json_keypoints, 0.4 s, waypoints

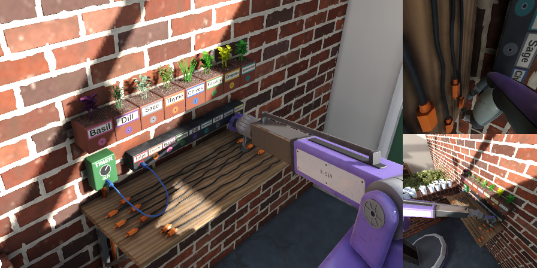R 785 -461 28, 5 -82 -57, 100 8 -4, 7, tips 15 29 122, 15 66 123, 6 36 87, -9 32 79, -18 32 70. Base. Camera -41 696 878, 58 -62 -53, -73 -68 0
{"arm": {"points": [779.3, -362.6, 96.8, 771.8, -462.2, 28.8, 798.5, -459.9, 27.9], "thumb": [14.8, 29.1, 121.9], "index": [15.2, 65.7, 122.7], "middle": [6.0, 36.1, 86.8], "ring": [-8.6, 31.5, 78.9], "little": [-17.8, 32.4, 70.5]}, "base": [0.0, 0.0, 0.000]}

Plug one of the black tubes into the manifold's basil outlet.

{"arm": {"points": [778.9, -362.7, 80.2, 771.3, -462.2, 12.1, 798.3, -459.9, 11.1], "thumb": [14.7, 29.1, 121.6], "index": [15.1, 66.1, 123.2], "middle": [6.0, 36.4, 86.6], "ring": [-8.6, 31.6, 77.5], "little": [-17.4, 32.0, 70.8]}, "base": [0.1, 0.0, 0.000]}
